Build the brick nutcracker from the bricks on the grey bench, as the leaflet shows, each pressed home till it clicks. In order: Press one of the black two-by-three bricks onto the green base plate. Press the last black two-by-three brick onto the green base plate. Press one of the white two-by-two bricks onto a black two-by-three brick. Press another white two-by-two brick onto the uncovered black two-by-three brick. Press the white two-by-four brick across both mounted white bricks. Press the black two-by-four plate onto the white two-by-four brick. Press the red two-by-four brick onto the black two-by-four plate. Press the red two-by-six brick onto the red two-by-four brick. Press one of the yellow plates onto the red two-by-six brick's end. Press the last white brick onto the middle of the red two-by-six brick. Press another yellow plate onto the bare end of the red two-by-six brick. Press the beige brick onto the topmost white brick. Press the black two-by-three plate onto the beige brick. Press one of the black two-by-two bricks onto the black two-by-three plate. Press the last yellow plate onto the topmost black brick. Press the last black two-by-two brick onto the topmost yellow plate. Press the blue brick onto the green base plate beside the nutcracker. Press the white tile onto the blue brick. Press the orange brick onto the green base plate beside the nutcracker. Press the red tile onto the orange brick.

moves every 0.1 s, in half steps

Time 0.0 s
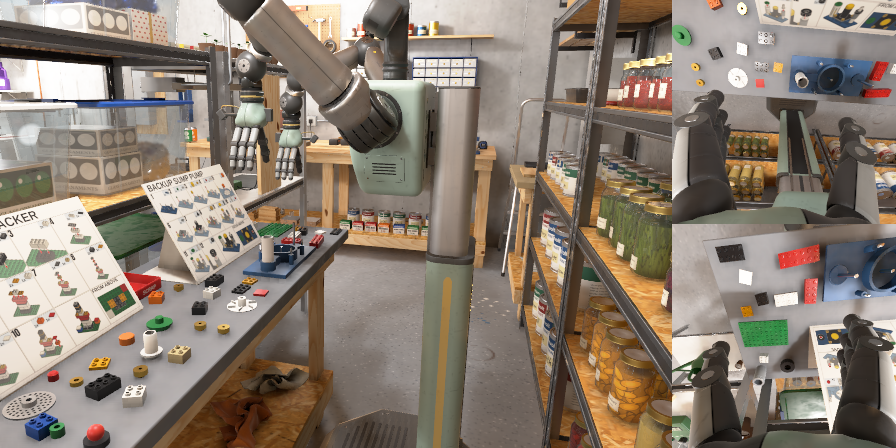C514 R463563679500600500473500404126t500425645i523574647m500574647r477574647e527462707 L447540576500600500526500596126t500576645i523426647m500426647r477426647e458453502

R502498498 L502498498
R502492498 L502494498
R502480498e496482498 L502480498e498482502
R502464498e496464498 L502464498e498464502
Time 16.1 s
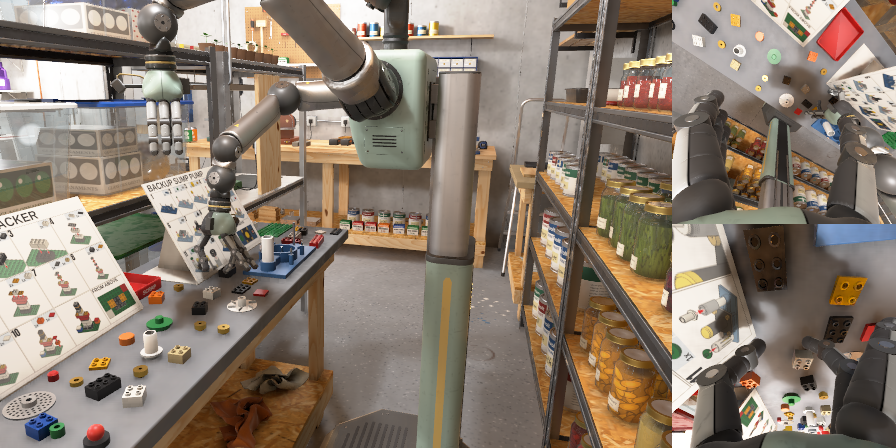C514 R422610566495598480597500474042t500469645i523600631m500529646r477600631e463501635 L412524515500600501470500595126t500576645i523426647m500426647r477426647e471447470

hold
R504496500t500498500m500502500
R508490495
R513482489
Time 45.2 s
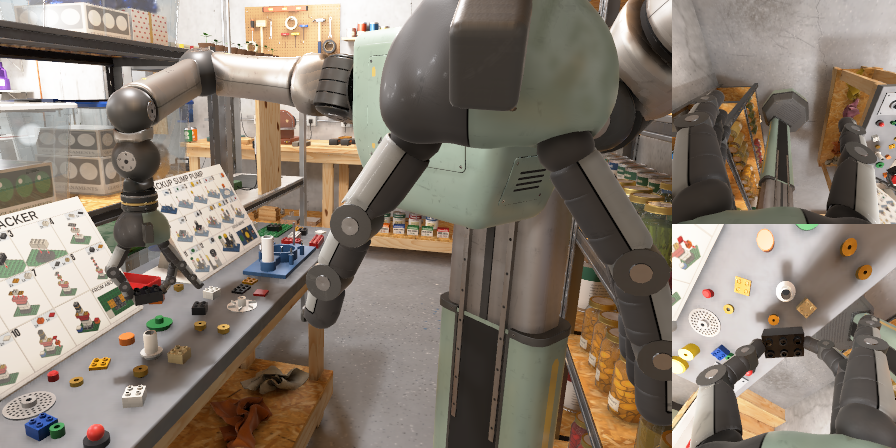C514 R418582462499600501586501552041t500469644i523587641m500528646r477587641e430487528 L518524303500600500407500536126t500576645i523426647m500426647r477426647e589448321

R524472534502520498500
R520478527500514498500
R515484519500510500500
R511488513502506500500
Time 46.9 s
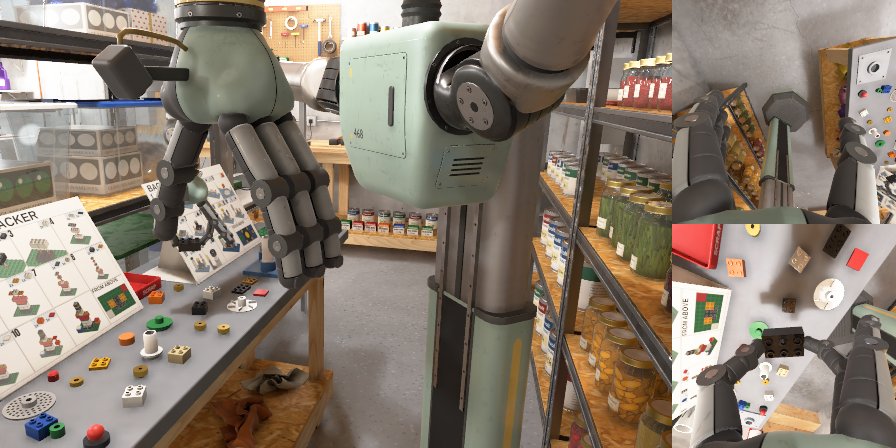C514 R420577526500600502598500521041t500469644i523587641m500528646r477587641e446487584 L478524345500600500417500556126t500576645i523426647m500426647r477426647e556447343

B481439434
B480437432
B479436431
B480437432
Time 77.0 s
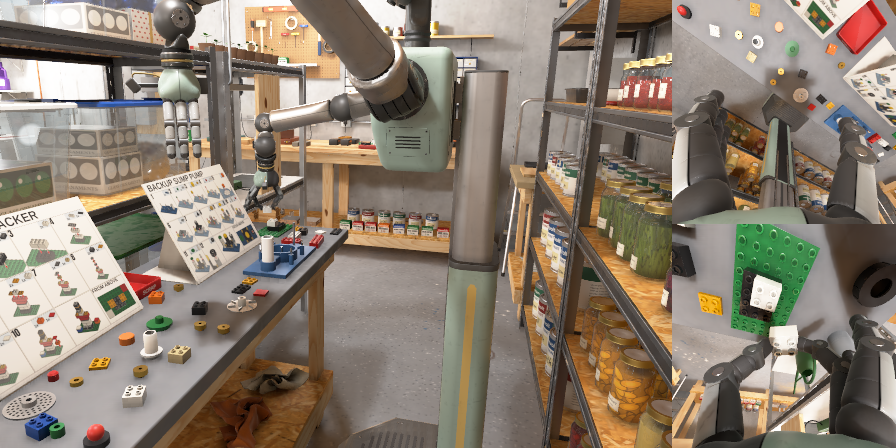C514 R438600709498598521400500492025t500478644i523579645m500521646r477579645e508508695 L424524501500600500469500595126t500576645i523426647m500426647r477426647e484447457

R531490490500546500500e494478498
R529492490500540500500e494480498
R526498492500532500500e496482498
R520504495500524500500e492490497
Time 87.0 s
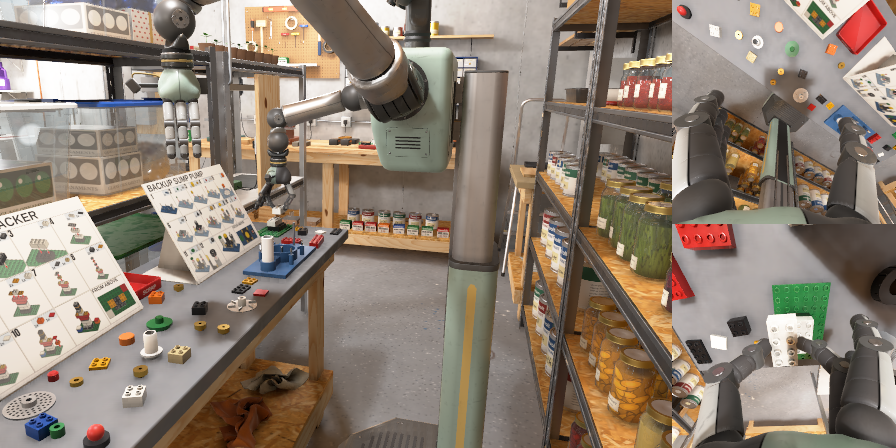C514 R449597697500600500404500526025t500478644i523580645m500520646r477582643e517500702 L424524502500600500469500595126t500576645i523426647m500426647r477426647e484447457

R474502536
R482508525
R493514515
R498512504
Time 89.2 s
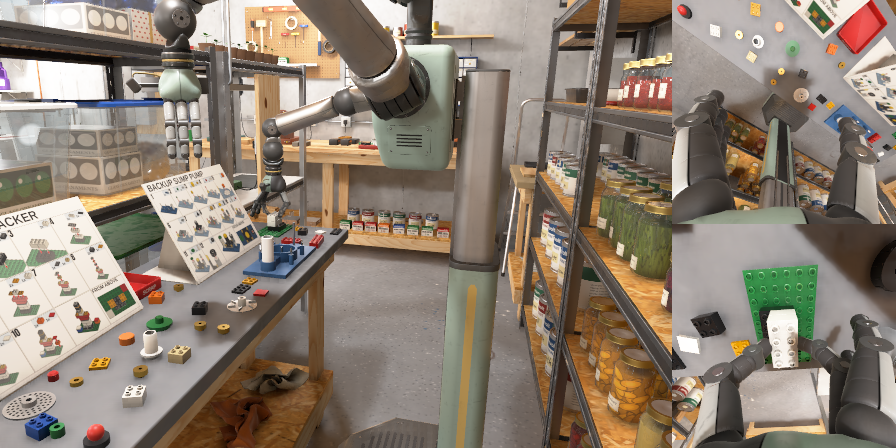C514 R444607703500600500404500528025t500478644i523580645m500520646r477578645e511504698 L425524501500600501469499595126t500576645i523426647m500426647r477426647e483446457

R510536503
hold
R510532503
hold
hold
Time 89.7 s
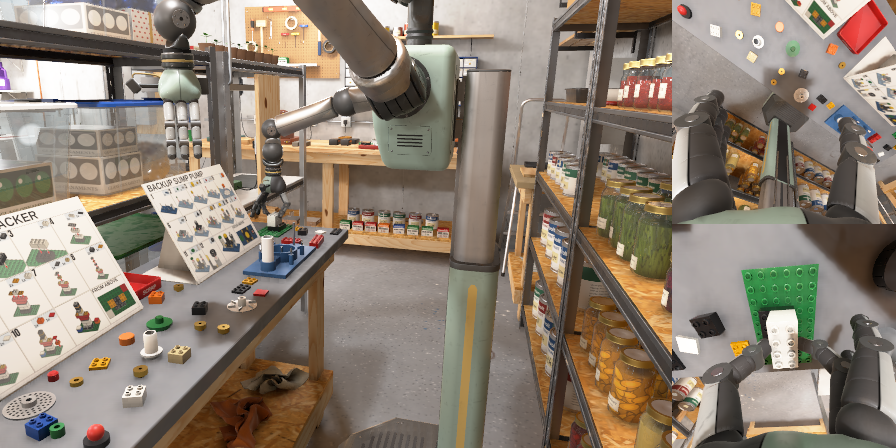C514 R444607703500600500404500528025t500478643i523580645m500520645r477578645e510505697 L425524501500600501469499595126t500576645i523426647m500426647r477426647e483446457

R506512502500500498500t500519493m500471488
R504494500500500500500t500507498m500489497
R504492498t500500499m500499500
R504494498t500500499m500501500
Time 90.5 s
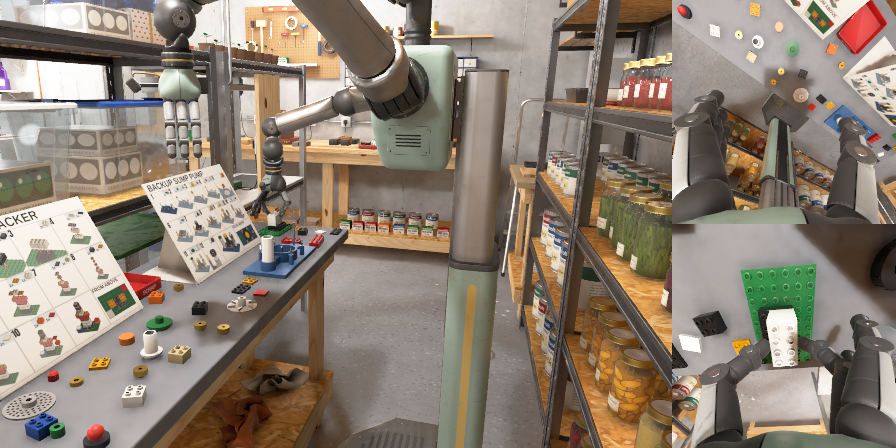C514 R444605703500600500404500528030t500475643i523580645m500523646r477578645e511504698 L424523501500600500469500595126t500576645i523426647m500426647r477426647e483447457

R502486500t500492501i500513492m500508500r500514492
R502482500t500495501i500514492m500505500r500514492
R502480500i500513491m500503501r500513492
R502484498i500511492r500510494
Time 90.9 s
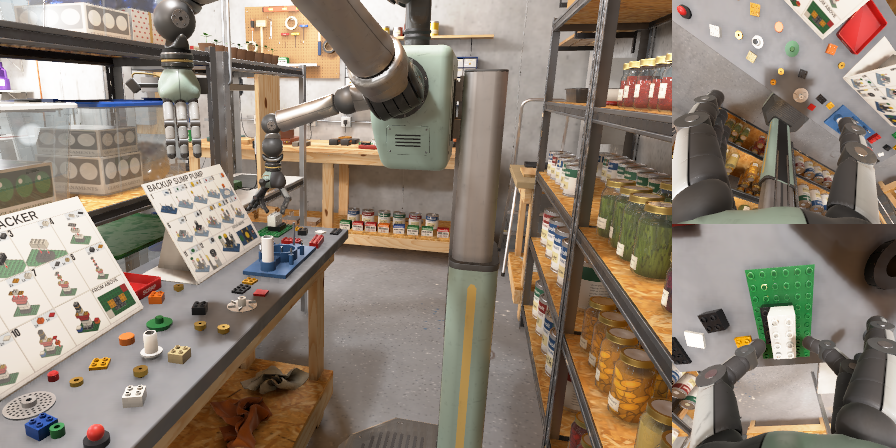C514 R444603703501600500404500528043t500469644i523593637m500529646r477591638e512502699 L424524501500600500469500595126t500576645i523426647m500426647r477426647e483447457

R502490498r500508494
Ri500505496r500506495
R504498500
R504498500
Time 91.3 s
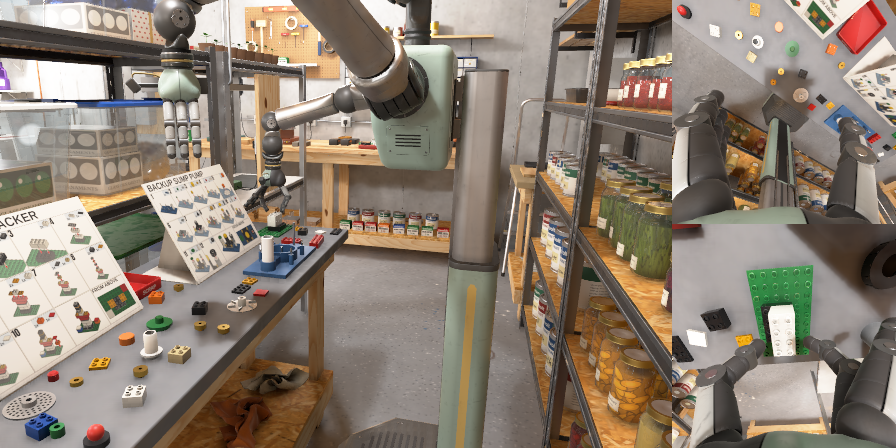C514 R444601703501600500404500528044t500469644i523602630m500530647r477601630e512502699 L424524501500600500469500595126t500576645i523426647m500426647r477426647e483447457

hold
Rr500501499
Rt500499501
Rt500493503m500506502
Rt500479505m500520504
Rt500465502m500532502
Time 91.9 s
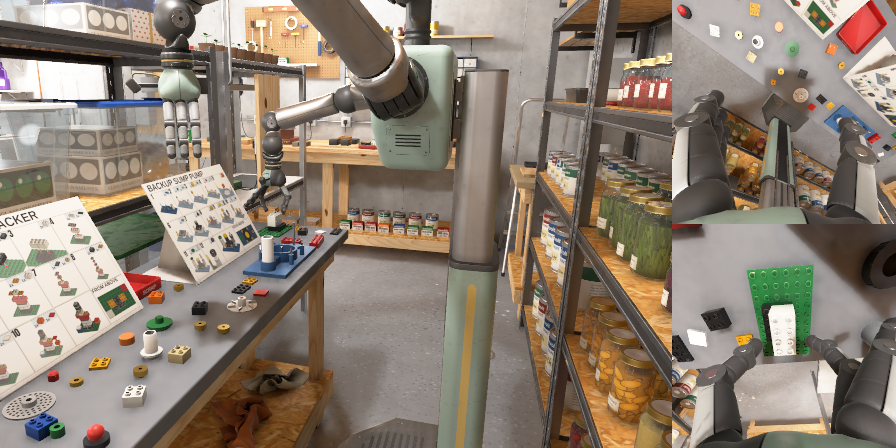C514 R444601703501600500404500528057t500462647i523602629m500537649r477602629e512502699 L424524501500600500469500595126t500576645i523426647m500426647r477426647e483447457

Rt500465499m500534498
Rt500472496m500526496
Rt500485496
Rt500492497
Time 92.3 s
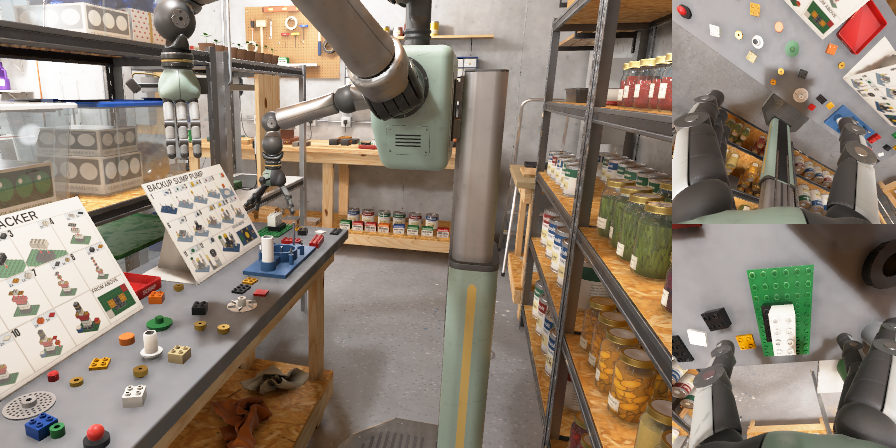C514 R444601703501600500404500528126t500428646i523602629m500572647r477602629e512502699 L424524501500600500469500595126t500576645i523426647m500426647r477426647e483447457

hold
R504496498t500499499m500499500
R512490497t500504500m500495500
R524484498t500507500m500492500
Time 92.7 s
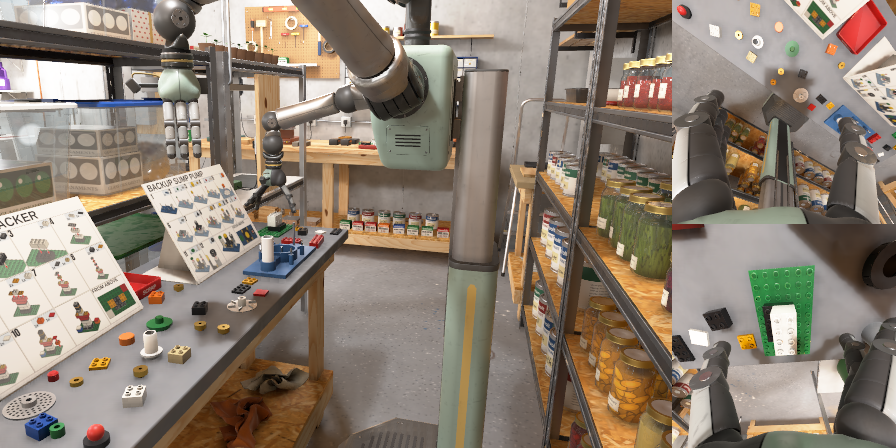C514 R445600703501600500404500528126t500427645i523602629m500572647r477602629e513501700 L424524501500600500469500595126t500576645i523426647m500426647r477426647e483447457

R542484497t500510500m500490500
R560488496500500502500t500510499m500490499e552486530
R578494495500498502500t500509499m500489499
R594496493t500507500m500490500
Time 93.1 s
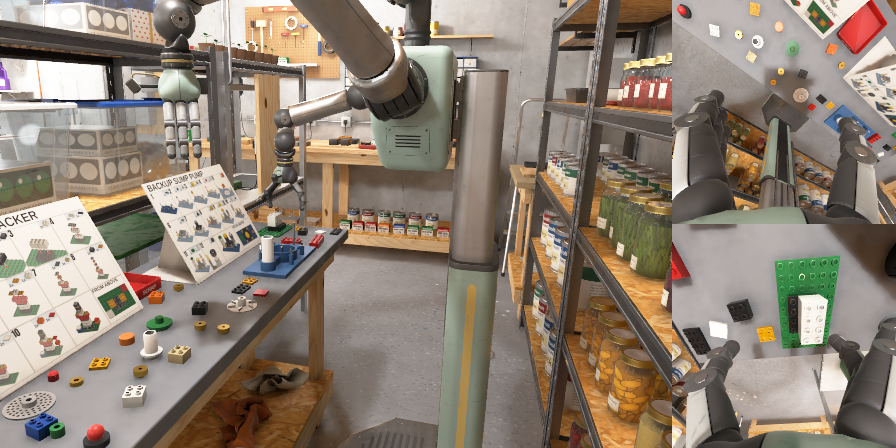C514 R457598703500600501404499528102t500438645i523602629m500558647r477602629e526499707 L424524501500600500469500595126t500576645i523426647m500426647r477426647e483447457

R604498491500498502500t500506500m500490500
R610502490t500506500m500489500
R612506490500498502500t500507500m500488496
R608510490t500508499m500488491
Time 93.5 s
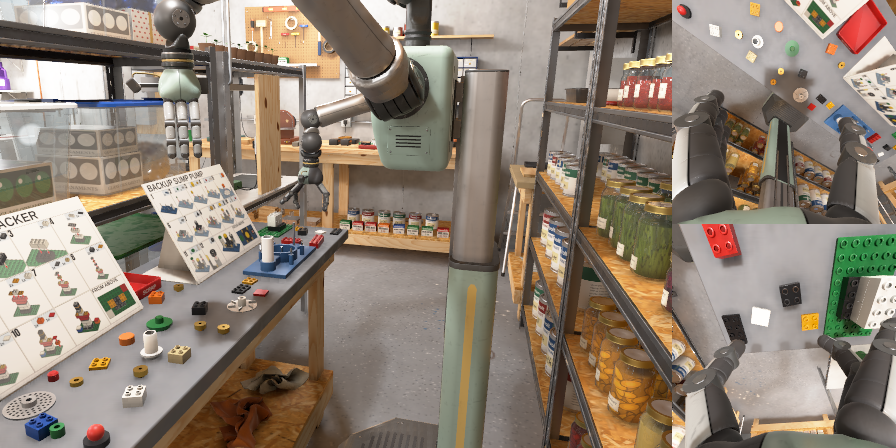C514 R480598701498600502404497526083t500445645i523602630m500545646r477602629e549499713 L424523502500600500469500595126t500576645i523426647m500426647r477426647e483447457

R598516491498498502500t500509499m500489487
R586526492t500509498m500490488
R564536496t500509495m500496493
R542542497t500509492m500496497
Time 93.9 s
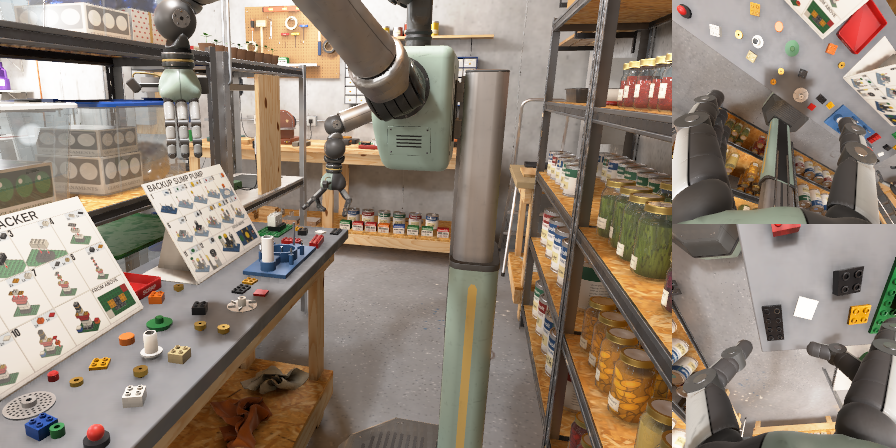C514 R499604700497600501403496525059t500455643i523602630m500532632r477602629e565499714 L425523501500600500469500595126t500576645i523426647m500426647r477426647e483447457

R524542496t500509489
R510538499t500510488
R502526500t500508494m500498499
R504516498t500506500i500498501m500489496r500497503
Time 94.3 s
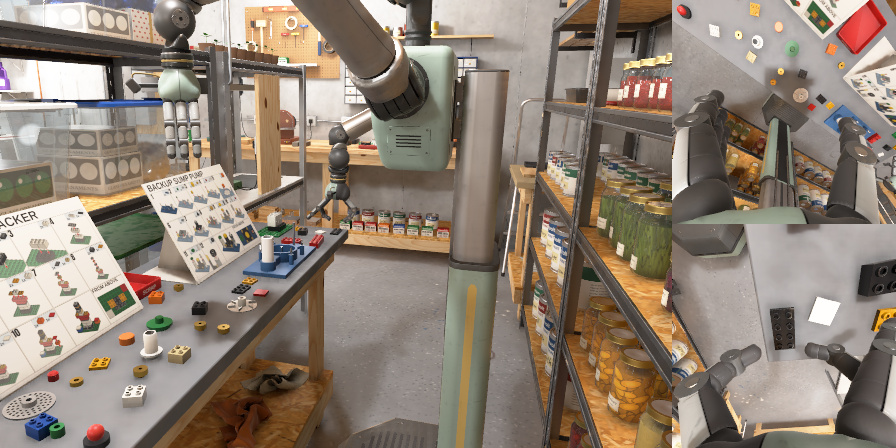C514 R502612700497600501403497525045t500467631i523602630m500530631r477602629e565501714 L424524502500600500469500595126t500576645i523426647m500426647r477426647e483447457

R502508498t500497501i500500499m500499500r500501500
R502504498t500499498i500501499
Rt500501497r500501499
Rt500502498
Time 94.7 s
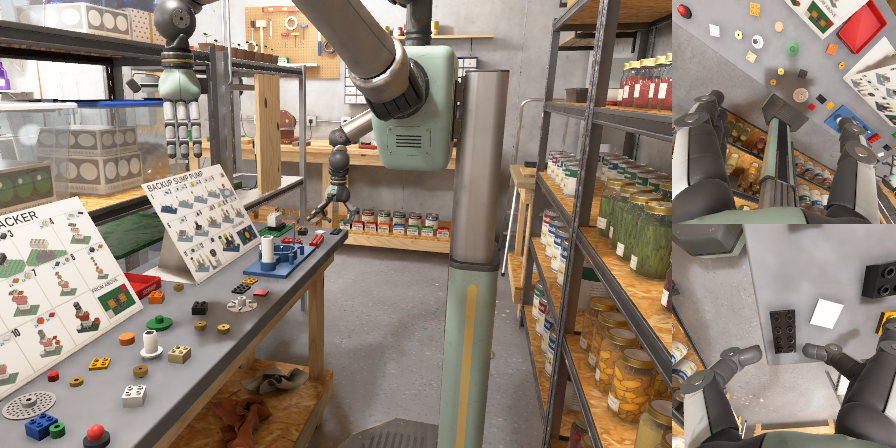C514 R502614700497600501403497525042t500468629i523603629m500528631r477602630e564502714 L424523502500600500469500595126t500576645i523426647m500426647r477426647e483447457

R502498500
hold
Rr500502498
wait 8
R500504498500498502500
R500510496
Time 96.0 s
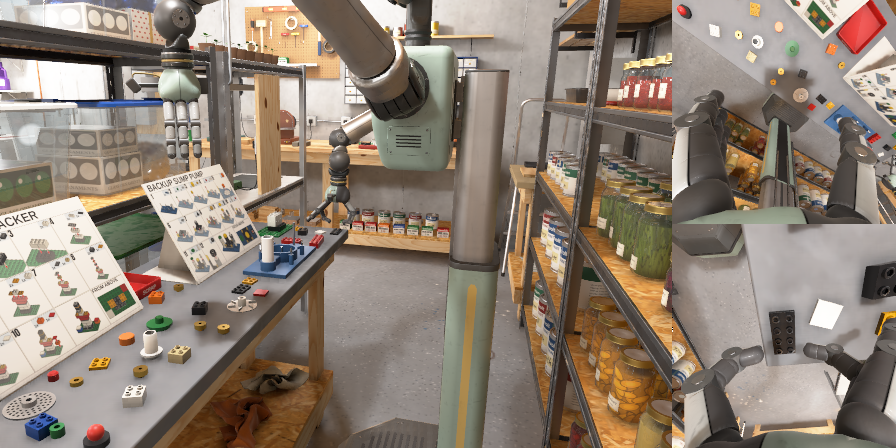C514 R502615700496600501403496525042t500469629i523603629m500528631r477601631e565502714 L424524502500600500469500595126t500576645i523426647m500426647r477426647e483447457

R500522496
R500530498
R500530500
R502524500t500503500m500498500r500502498
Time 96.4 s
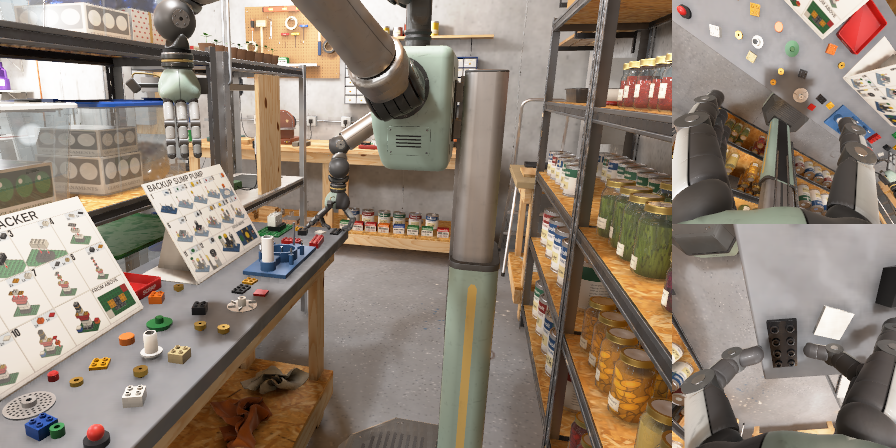C514 R501621700496600501403496525042t500469629i523603629m500528631r477601631e562504713 L424524502500600500469500595126t500576645i523426647m500426647r477426647e483447457

R502514500t500506500m500494500
R502506498t500509500m500491500
Rt500510500m500495500
Rt500503500m500495500
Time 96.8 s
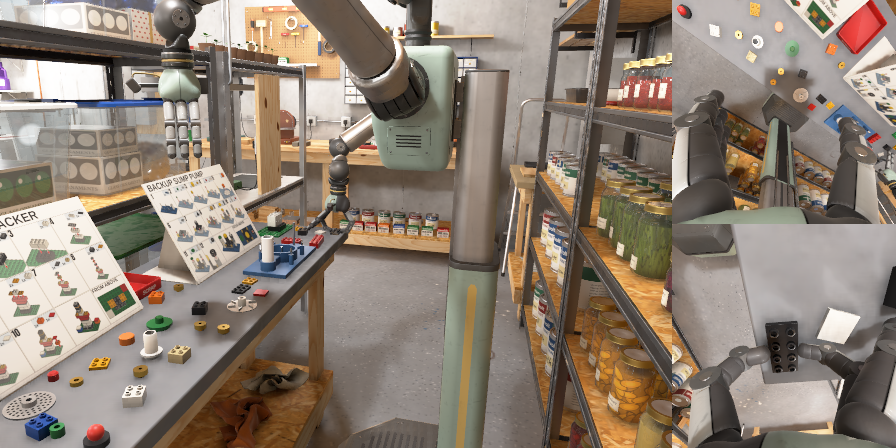C514 R501622700496600501403496525027t500477629i523603629m500522631r477600631e561504713 L424523501500600500469500595126t500576645i523426647m500426647r477426647e483447457

Rt500497500m500497499r500502498
Rt500498499i500497503m500493497r500500499
Rt500499498i500495504m500494497r500499501
Rt500503498i500495504m500494498r500499501
R502498500r500499500
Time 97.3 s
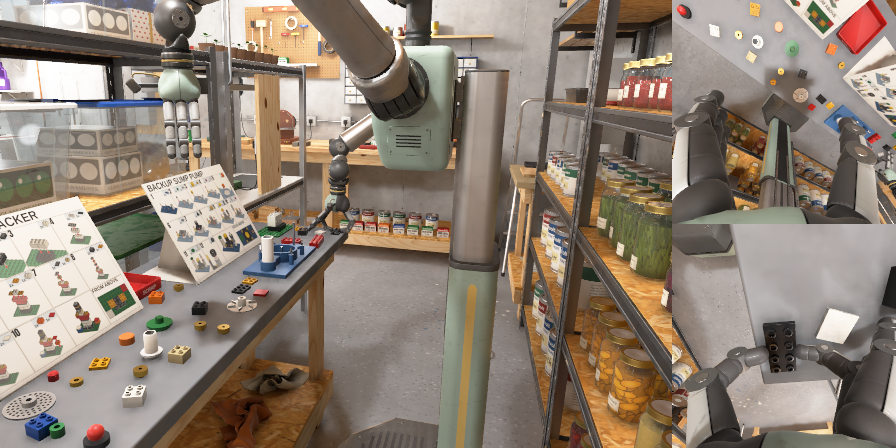C514 R501622700496600501403496525026t500475628i523598633m500518629r477598633e561504713 L424524502500600500469500595126t500576645i523426647m500426647r477426647e483447457

R502486500t500504499i500495504
R502474500m500496499r500499501
R498462498t500505499i500495503m500495499r500495503
R492452499i500497502m500493498r500494505
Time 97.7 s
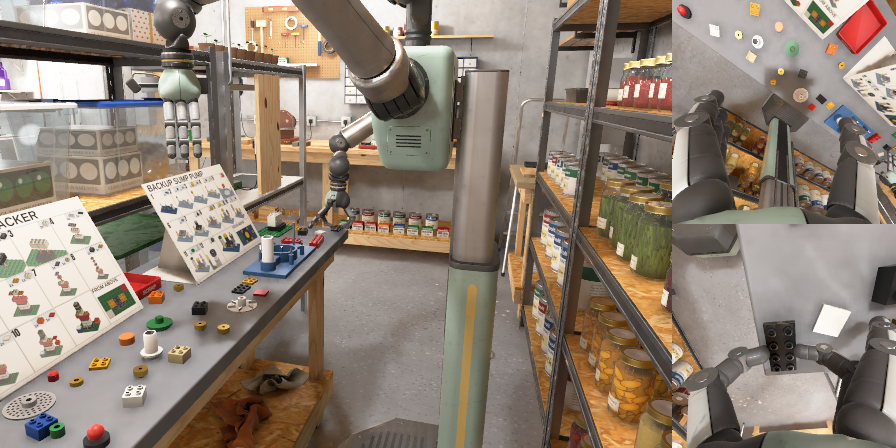C514 R501618700496600501403496525025t500476629i523593637m500518631r477596634e563503713 L424524502500600500469500595126t500576645i523426647m500426647r477426647e483447457

R468450498t500506498i500496502m500492497r500495503e482486503
R446452498t500506498i500495503m500490496r500495503
R424452501500502500500t500507497i500494503r500497502
R414454504t500508497i500495503m500489495r500495503
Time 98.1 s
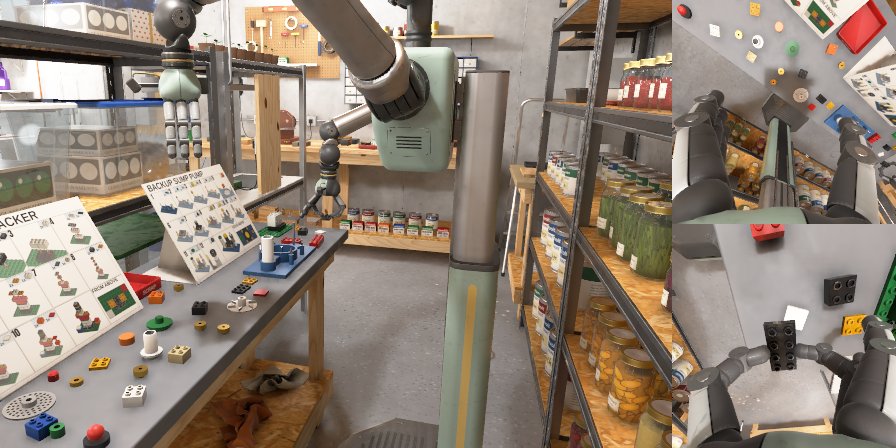C514 R490607700495600501403495525025t500476629i523588640m500518631r477589639e556501714 L424523501500600500469500595126t500576645i523426647m500426647r477426647e483447457

R406456505i500495503m500488494r500494503
R400458507
R402464509502502500500t500509496i500495503m500486493r500495503e409488482
R406468509i500495502r500495503e404486479
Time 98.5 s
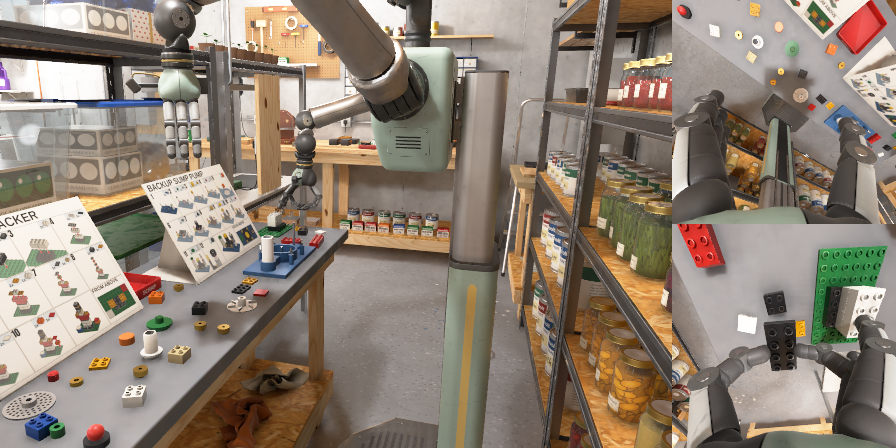C514 R468599701496600501404496526025t500476629i523583643m500518631r477583642e538499711 L424524502500600500469500595126t500576645i523426647m500426647r477426647e483447457

R410474508500502500500
R422482507500502500500
R434492507t500508496i500499501r500498501
R446504506
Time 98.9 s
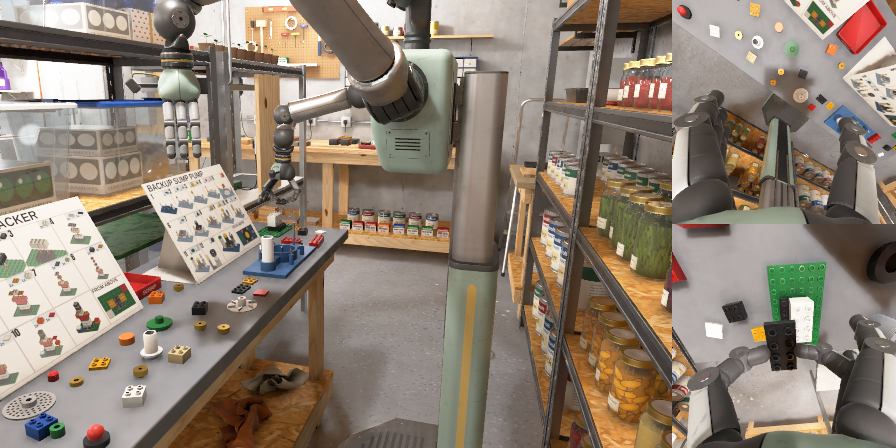C514 R450595703496600501404496527025t500476629i523579644m500518631r477580645e522498705 L424524501500600500469500595126t500576645i523426647m500426647r477426647e484448457

R464516503
R482524501502502502500
R494522500i500499500m500487494r500499500
R502516500500500500500
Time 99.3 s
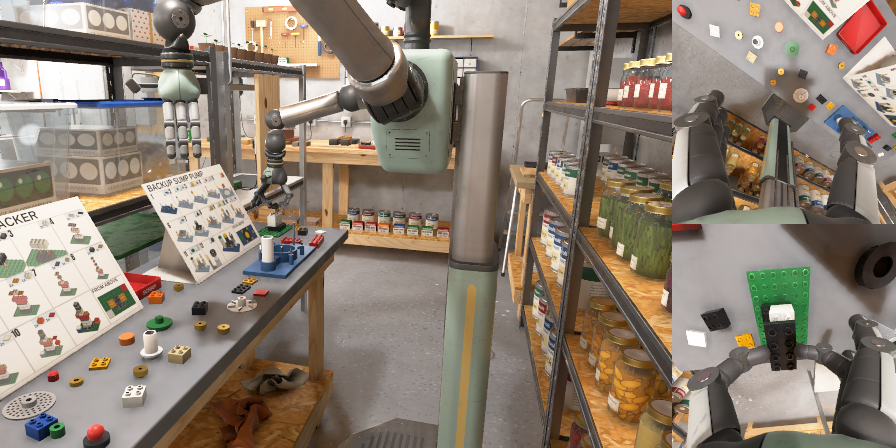C514 R444599703496600501404496528025t500476629i523578645m500518631r477578645e516501701 L424524501500600500469500595126t500576645i523426647m500426647r477426647e484448457

R502508500
R502502500
hold
Rm500488494
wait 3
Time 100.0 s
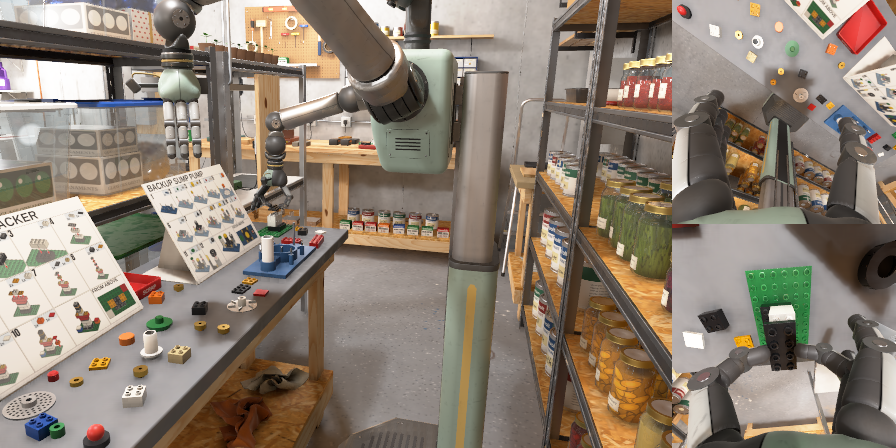C514 R444601703496600501404496528025t500476629i523578645m500518631r477578645e516501701 L424524501500600500469500595126t500576645i523426647m500426647r477426647e484448457

R500506500500502500500
R498512500
R498514498
R502512498
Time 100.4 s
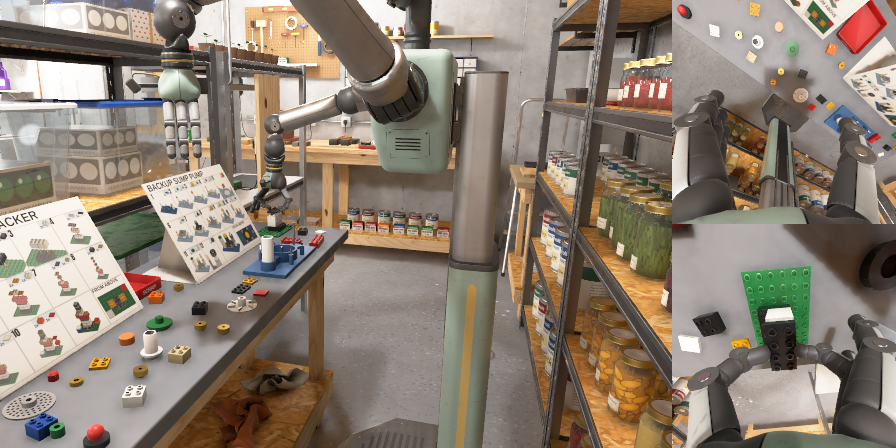C514 R444604703497600501404496529025t500476629i523578645m500518631r477578645e514503700 L424524501500600500469500595126t500576645i523426647m500426647r477426647e484448457

R504510500
R502508500t500509495i500501500m500485492r500501500
R502506500t500514493i500502499m500479488r500502499
R504508500t500515492i500501500m500477486r500501500
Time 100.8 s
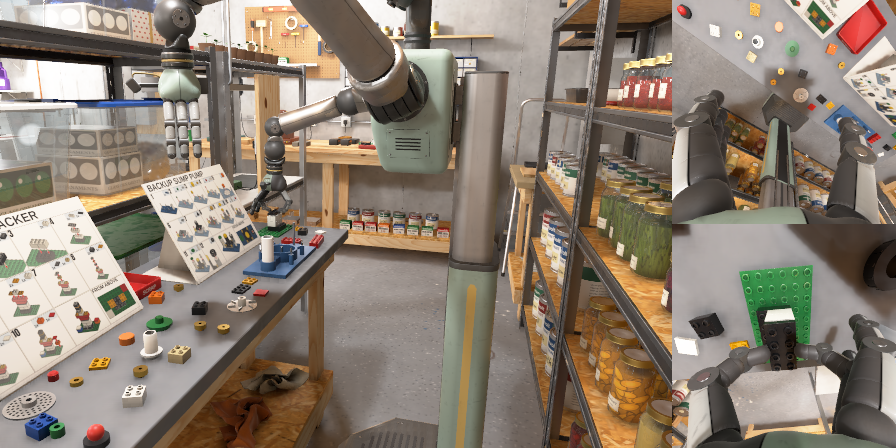C514 R444605703496600501404496529025t500476629i523579644m500519631r477579645e514504700 L424523501500600500469500595126t500576645i523426647m500426647r477426647e484448457

R506516502t500516492r500499500
R508526501500500498500i500499501m500476486
R508534503t500515492
R510538503500500496500
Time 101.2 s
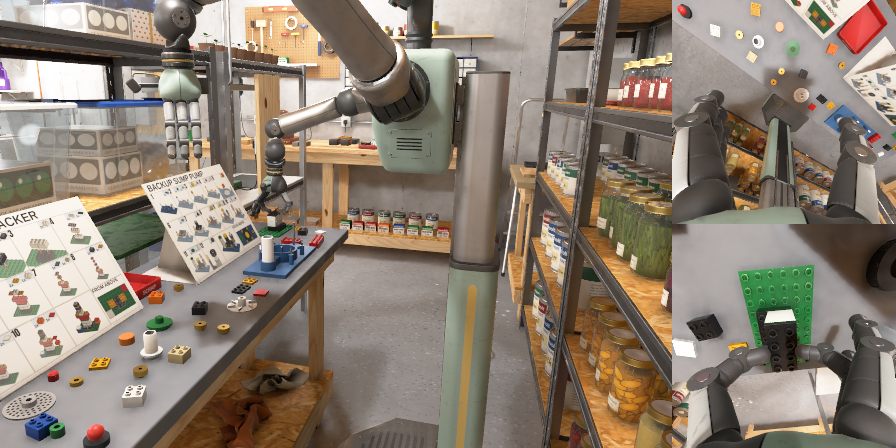C514 R444607703496600501404496529026t500476628i523578645m500520630r477578645e513505699 L425524501500600501469499595126t500576645i523426647m500426647r477426647e484448457

R510534503
hold
hold
R506512502t500511497m500481492
R504496500500500500500t500504499m500492498
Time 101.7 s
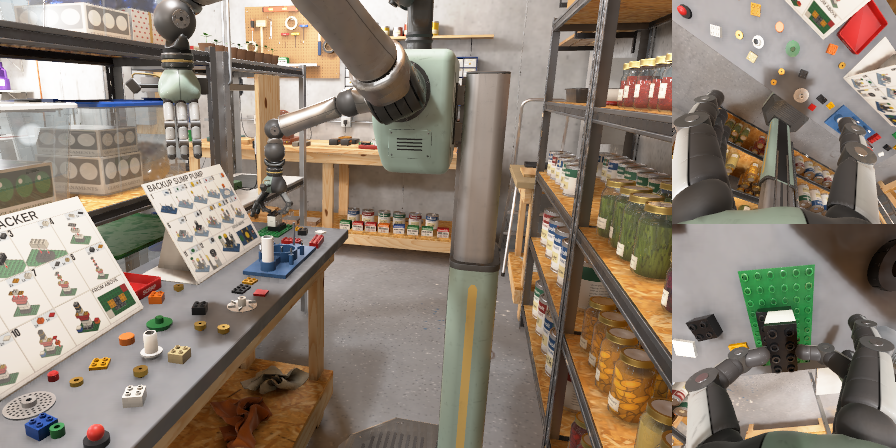C514 R444607703497600501404497529026t500476627i523578645m500519629r477578645e513505699 L425524501500600501469499595126t500576645i523426647m500426647r477426647e483448457

R502494498500500502500t500500499m500499500
R504494498t500499499m500501500
R504494498t500499499
R504494498t500498500m500502500
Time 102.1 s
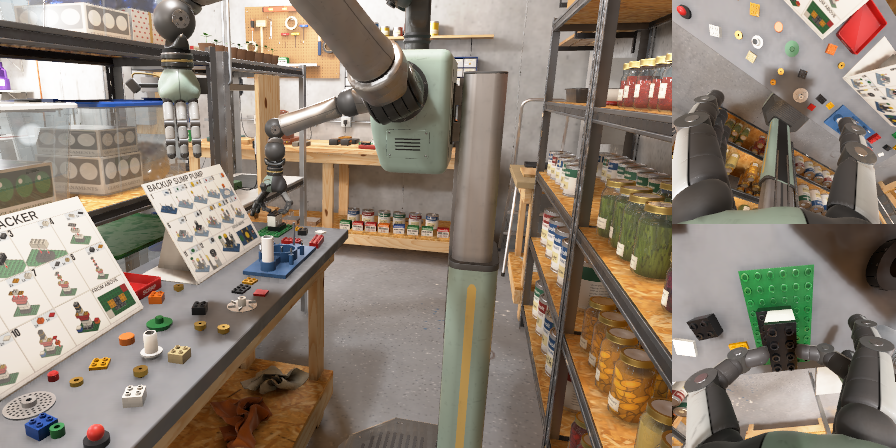C514 R444606703496600501404496529027t500475627i523578645m500520630r477578645e514505700 L424523502500600500469500595126t500576645i523426647m500426647r477426647e484448457

R502492500t500496500m500504500
R502490500t500495501i500508496m500507500r500508496
R502486500t500497501i500514492r500514493
R502482500t500498502i500514492m500505501r500514492
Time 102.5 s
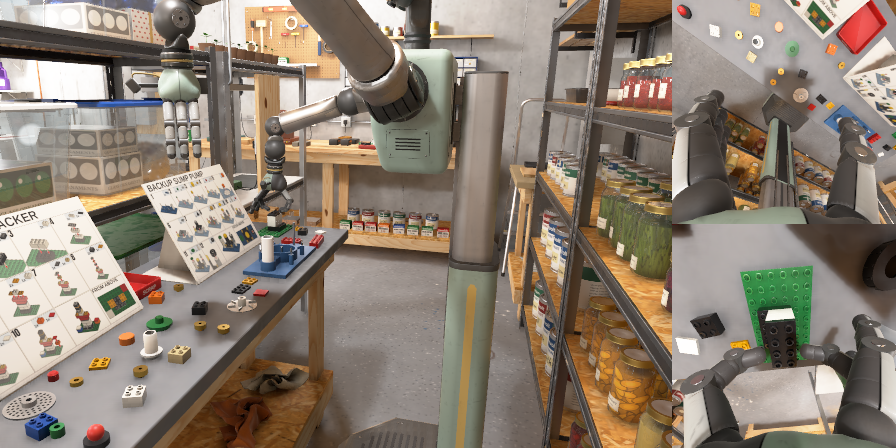C514 R444604703496600501404496529036t500471627i523584642m500525630r477584642e515504700 L424524501500600500469500595126t500576645i523426647m500426647r477426647e484448457

R502482500i500513491r500513491
R504484500i500512491r500512491
R502490498
R502494498i500506495r500506495
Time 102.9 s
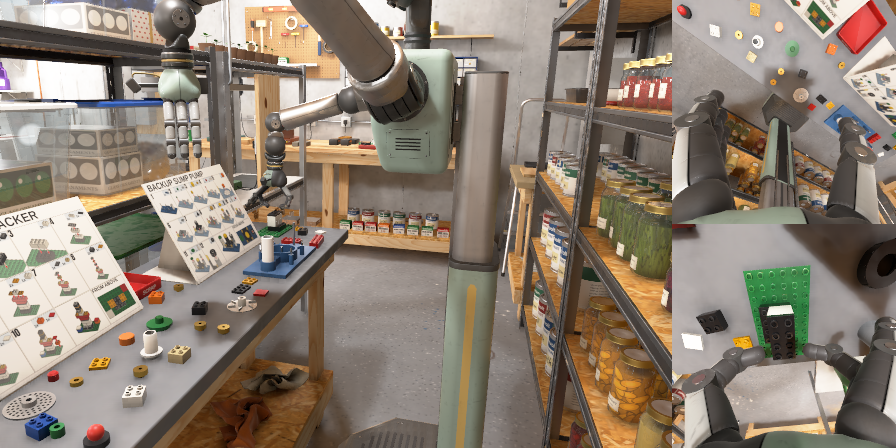C514 R444601703496600501404496529040t500470629i523599632m500528631r477600632e515502701 L424523501500600500469500595126t500576645i523426647m500426647r477426647e484448457

hold
R502498500
Ri500501499
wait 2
Rt500495506m500506505
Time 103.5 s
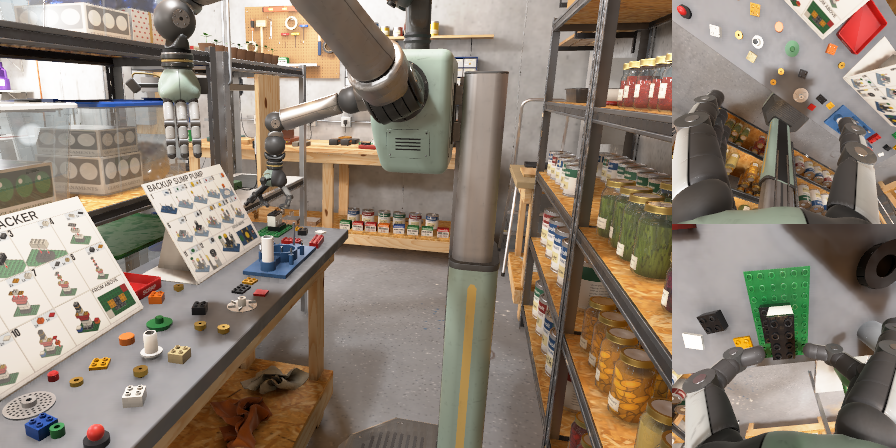C514 R444601703496600501404496529040t500470629i523602629m500528631r477602629e515502701 L424524501500600500469500595126t500576645i523426647m500426647r477426647e484448457

Rt500481515m500520514
Rt500467517m500535516
Rt500463511m500538510
Rt500474504
